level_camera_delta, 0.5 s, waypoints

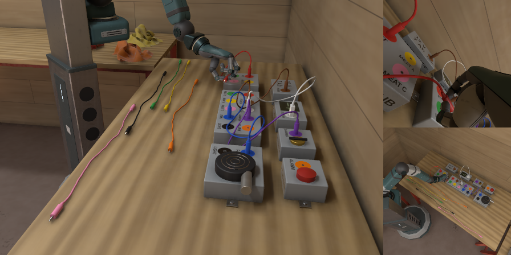R 121 406 1119, 21 88 -43, 86 -37 -35, 0, tips 18 36 106, 19 58 108, 7 45 63. Base. Camera 481, 0 46 89, 100 0 0

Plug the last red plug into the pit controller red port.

R531485473542535452499t501507496i501493497m500500501 B500500500
